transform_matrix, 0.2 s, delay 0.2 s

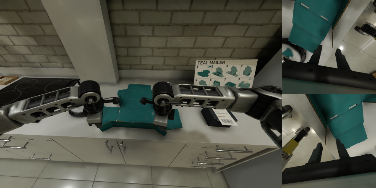R 369 -104 922, 8 -17 -98, 95 -30 13, 40. L 384 203 920, 10 17 -98, -97 -19 -14, 40. Base. Head 0 41. Camera 124 0 1324, 75 0 -66, 0 -100 0
right matrix: 0.314 0.946 0.085 0.369 0.939 -0.296 -0.174 -0.104 -0.139 0.134 -0.981 0.922; gripper: 0.040
left matrix: 0.208 -0.973 0.103 0.384 -0.967 -0.189 0.169 0.203 -0.145 -0.135 -0.980 0.920; gripper: 0.040
base: 0.000 0.000 0.000
head: 0.000 0.721

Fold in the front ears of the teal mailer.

right matrix: 0.569 0.822 0.033 0.358 0.814 -0.558 -0.160 -0.106 -0.113 0.118 -0.987 0.907
left matrix: 0.417 -0.907 0.063 0.379 -0.902 -0.405 0.151 0.195 -0.111 -0.120 -0.987 0.901
